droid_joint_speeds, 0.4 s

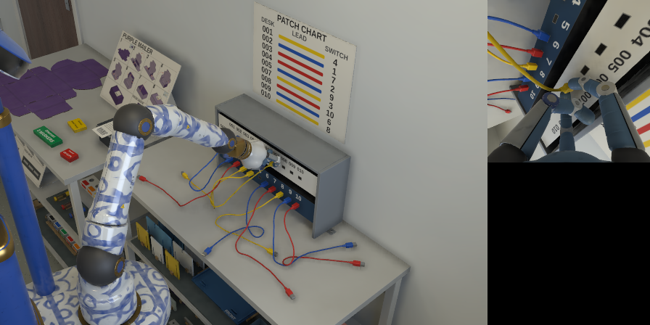R joints -38 31 -24 101 2 3 12, 684 185 194, 75 10 -66, 65 10 75, 19, tips 0 28 102, 12 1 142, -12 1 142. Torso joints 501. Base. Camera -183 -1025 1291, 43 68 -59, 85 -53 0

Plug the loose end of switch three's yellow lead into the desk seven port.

[0.00, 0.00, 0.00, 0.00, 0.00, 0.00, 0.00, 0.77, 0.000, 0.000, -0.005, 0.069, 0.020, 0.016, -0.069, 0.020, 0.016, 0.000, 0.000, 0.000, 0.000]
